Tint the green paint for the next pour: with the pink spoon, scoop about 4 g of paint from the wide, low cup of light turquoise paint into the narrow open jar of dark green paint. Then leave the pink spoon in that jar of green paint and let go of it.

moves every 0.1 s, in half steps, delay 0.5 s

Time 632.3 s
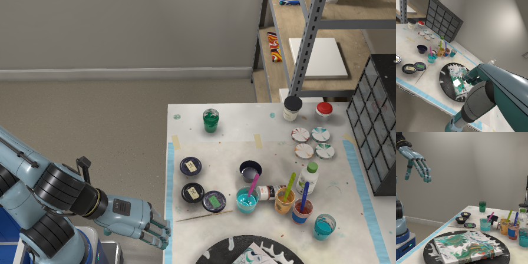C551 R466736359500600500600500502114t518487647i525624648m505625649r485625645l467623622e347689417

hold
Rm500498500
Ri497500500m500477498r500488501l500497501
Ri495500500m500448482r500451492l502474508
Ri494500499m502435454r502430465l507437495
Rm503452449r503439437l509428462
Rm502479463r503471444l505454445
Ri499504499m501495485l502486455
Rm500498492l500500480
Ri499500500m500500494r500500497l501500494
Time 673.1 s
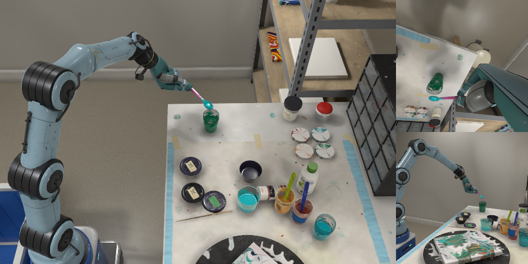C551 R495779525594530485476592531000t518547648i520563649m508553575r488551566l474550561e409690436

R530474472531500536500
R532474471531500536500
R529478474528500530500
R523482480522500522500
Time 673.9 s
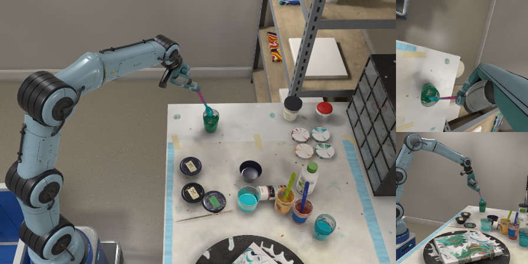C551 R501774519574567504445559559000t518547648i520563649m508553575r488551566l474550561e414684419

R494504504494500495500
R487508512488500487500
R477512520479500479500
R471514526474500471500
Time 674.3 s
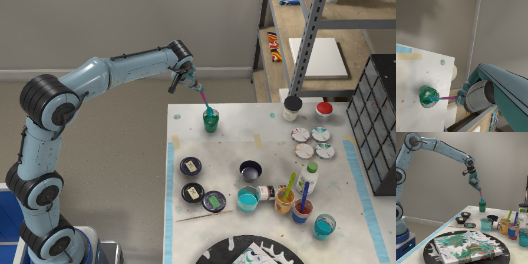C551 R504772516565575512438543565000t518547648i520563649m508553575r488551566l474550561e416684416

R469516527471500468500
R470514528470500467500
R471512526470500465500
R474508525470500465500
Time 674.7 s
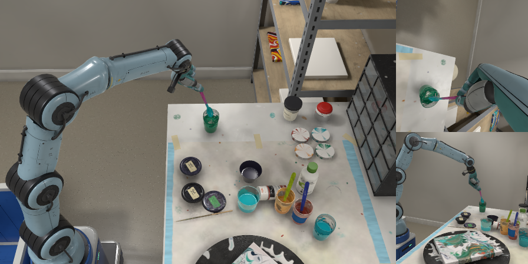C551 R504772517567573510439546564000t518547648i520563649m508553575r488551566l474550561e415684417

R477506520470500465500
R481504515470500467500
R491500504472506470500
R506496492477512475500
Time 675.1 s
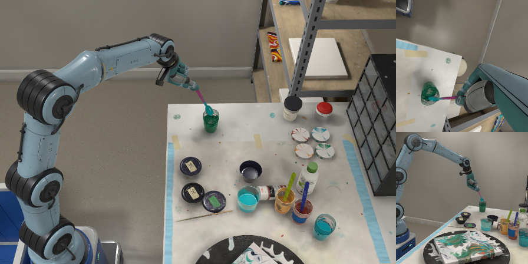C551 R500775520579561499449566555000t518547648i520563649m508553575r488551566l474550561e412685422

R530494466484524483500
R554496442491536491500
R570498423497544496500
R578498416500546500500
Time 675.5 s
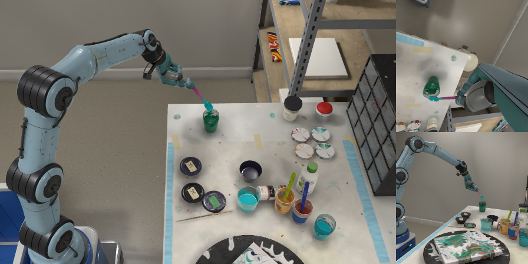C551 R496775523589545491462582543000t518547648i520563649m508553575r488551566l474550561e410687429

R579498414500544500500
R580498412500544500500
R581498411500544500500
R581498411500544500500
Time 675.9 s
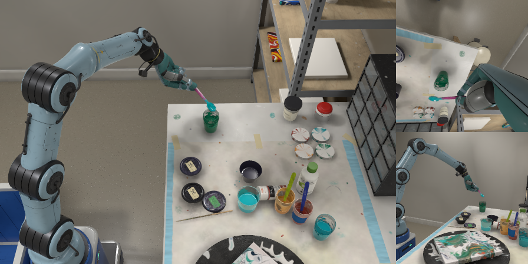C551 R500774519592531475479591535000t518547648i520563649m508553575r488551566l474550561e411690434

R580502408502542501500
R578500407504540500500
R577500404511540501500
R575502403515538501500
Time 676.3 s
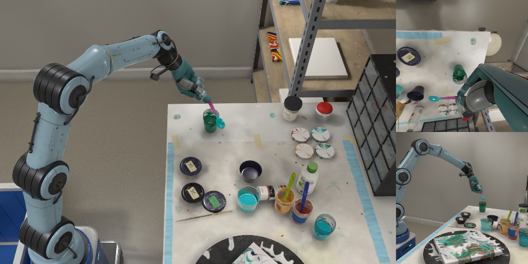C551 R513774503582531451489591539000t518547648i520563649m508553575r488551566l474550561e418691435

R572502402520538501500
R569502398523536498500
R565504396526534497500
R562506394527532496500
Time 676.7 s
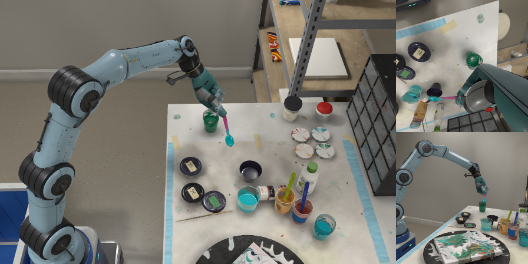C551 R525774488568532434498591541000t518547648i520563649m508553575r488551566l474550561e426694434

R556508396528532494500
R550508400528530494500
R538506420522522496500
R525504445515514496500
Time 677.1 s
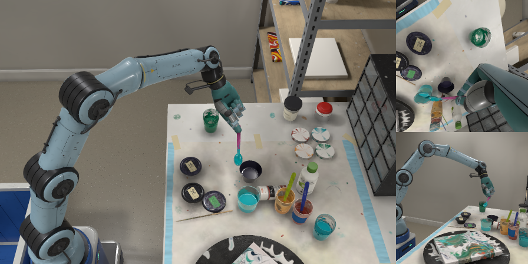C551 R539775468549540423509586550000t518547648i520563649m508553575r488551566l474550561e434694429

R513502473
R505502489504504497500
R501500498
hold
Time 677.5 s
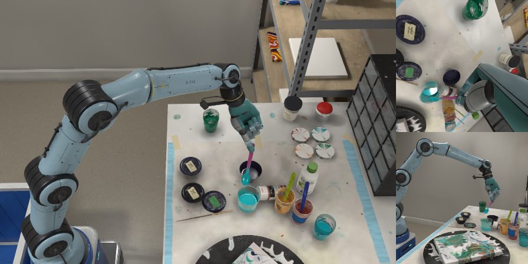C551 R547776452536551422521577560000t518547648i520563649m508553575r488551566l474550561e437693420

hold
hold
R500500500
hold
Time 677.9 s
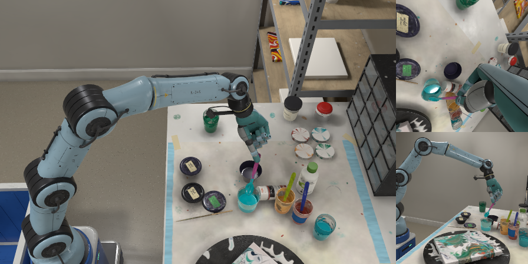C551 R551777443530557424528571564000t518547648i520563649m508553575r488551566l474550561e438692416

hold
hold
hold
R498512495505500498500
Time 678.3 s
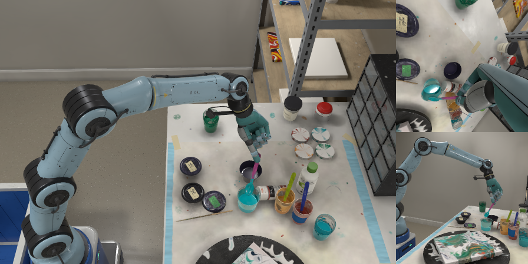C551 R551777443530557424529571564000t518547648i520563649m508553575r488551566l474550561e438692416

R496526487513500496500
R493548479519500494500
R493562474519500494500
R492568476513500496500
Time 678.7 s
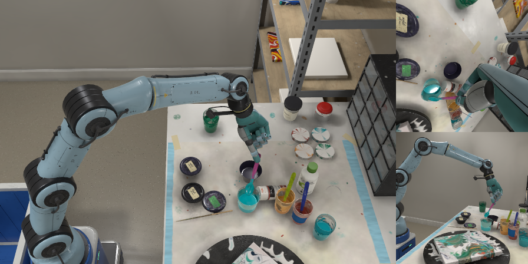C551 R551777443530557424529571564000t518547648i520563649m508553575r488551566l474550561e438692416

R493564479508498497500
R496546485505498498500
R497530492
R497516496
